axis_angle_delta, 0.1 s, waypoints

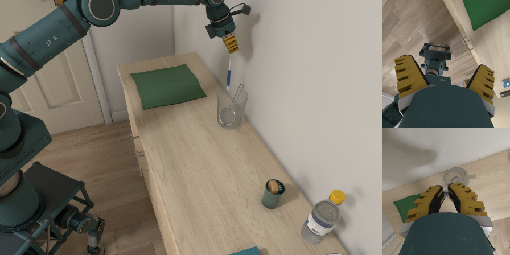R 663 -625 329, 24 -35 -90, -81 -58 1, 9. L 529 -93 420, 0 0 -100, 0 -100 0, 87. Camera -208 -864 790, 66 30 -69, 42 -91 1

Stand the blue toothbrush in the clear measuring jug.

right position: 0.5 0.4 -2.2; rotation: 0.47 0.88 0.00 2.2; gripper: 0.8
left position: 0.0 0.0 0.0; gripper: 8.7
